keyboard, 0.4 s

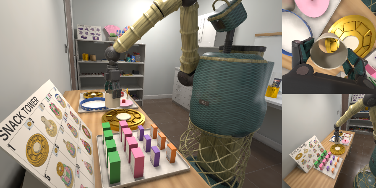R -156 268 868, 0 100 0, 60 1 -80, 92. Camera 400, 1 29 96, 100 -5 0

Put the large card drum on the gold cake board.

> d58 s56 x2
